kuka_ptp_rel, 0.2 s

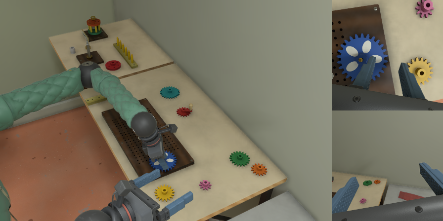R joints 45 60 0 134 -119 65 16, 651 -361 424, 93 37 -7, 37 -90 25, 110. L joints 85 32 -77 112 -110 93 65, 750 6 78, 33 -7 -94, -21 -98 0, 42. Torso joints 533. Base. Camera 475 -867 1121, 23 72 -65, 95 -30 1

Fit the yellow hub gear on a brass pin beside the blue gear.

R: PTP_REL {A1 0.14, A2 -0.03, A3 -0.11, A4 0.05, A5 -0.06, A6 0.09, A7 0.07}
L: PTP_REL {A1 -0.15, A2 -3.95, A3 -0.68, A4 -1.06, A5 -0.23, A6 -0.12, A7 -0.22}
